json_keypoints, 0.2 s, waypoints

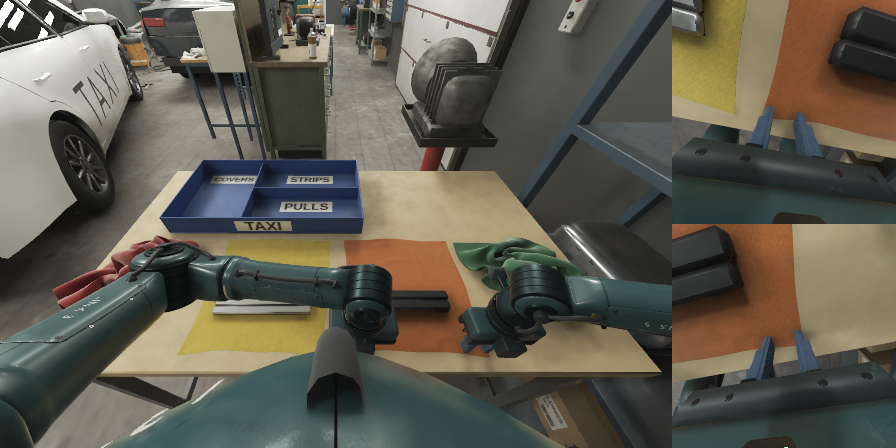R 280 -279 16, 0 0 -100, 0 -100 0, 29. L 281 -43 18, 0 1 -100, 0 -100 -1, 29. Base. Head 0 45. Camera 111 0 528, 71 0 -71, 0 -100 0
{"right": {"points": [280.6, -279.1, 136.0, 280.5, -254.8, 15.9, 280.3, -303.8, 16.0]}, "left": {"points": [280.1, -44.6, 138.3, 280.6, -67.9, 18.0, 280.6, -19.0, 18.5]}, "base": [0.0, 0.0, 0.000], "head": [-0.001, 0.785]}

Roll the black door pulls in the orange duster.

{"right": {"points": [280.6, -279.1, 133.3, 280.5, -254.8, 13.3, 280.4, -303.8, 13.3]}, "left": {"points": [280.1, -44.6, 135.6, 280.6, -67.9, 15.4, 280.6, -19.1, 15.8]}}
